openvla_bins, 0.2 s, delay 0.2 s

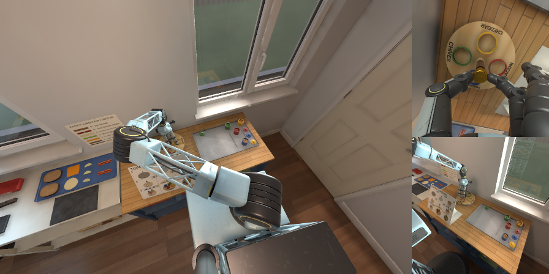R -322 0 1211, 1 56 83, 59 67 -45, 27, tips 0 -26 176, 30 95 177, 0 24 178, -30 103 174. Base. Camera 1167, 0 -56 -83

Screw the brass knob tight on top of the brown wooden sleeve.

128 128 128 128 123 120 48 128 126 128 128 128 128 128 130 128 128 128 128 128 128 128
